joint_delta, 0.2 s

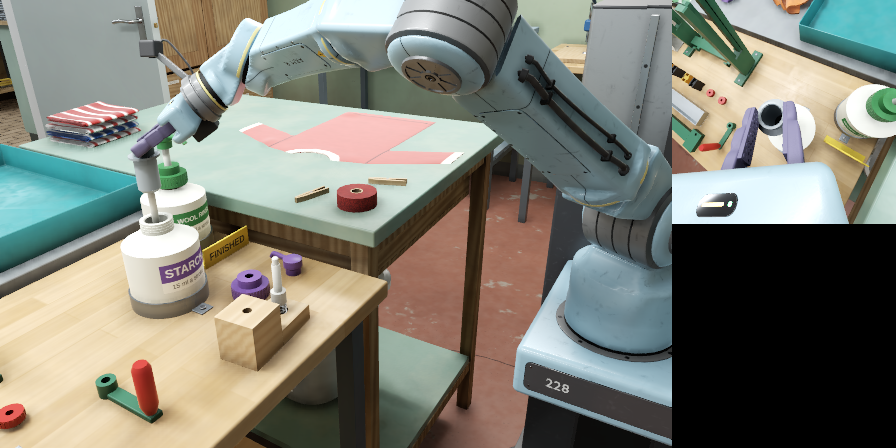R joints 25 49 -76 96 91 66 77, 346 -601 248, 52 -66 -54, -78 -62 -1, 28. Torso joints 417. Base. Camera 844 51 475, -75 -51 -43, -55 84 -4

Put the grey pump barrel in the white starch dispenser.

R505518521525544497457472 B500500500
